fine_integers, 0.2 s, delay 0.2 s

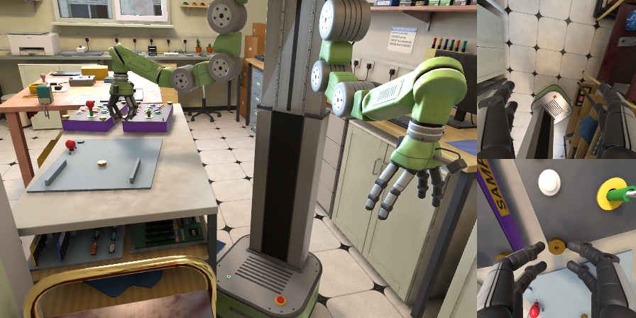R 193 -646 74, 9 3 -100, -32 95 0, 34, tips 18 -25 147, 18 25 146, -18 25 147, -18 -24 146. L 416 462 139, 0 0 -100, 79 -62 0, 126, tips 18 74 147, 18 -74 147, -18 -74 147, -18 74 147. Base. Camera 1109 442 494, -80 -45 -41, -50 86 3
19272,-64622,7426,-4995,30016,257,3398,1796,-2501,14661,1842,2498,14623,-1842,2469,14653,-1842,-2444,14648,41649,46158,13859,-28240,-13761,16,12610,1842,7400,14657,1842,-7406,14655,-1842,-7405,14655,-1842,7408,14654,0,0,0

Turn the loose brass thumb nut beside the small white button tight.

18233,-63564,7517,-17855,24616,1173,3413,1795,-2483,14658,1842,2585,14614,-1842,2447,14656,-1842,-2409,14632,41660,46152,13857,-28251,-13766,32,12610,1842,7400,14657,1842,-7406,14655,-1842,-7405,14655,-1842,7408,14654,-4,8,5
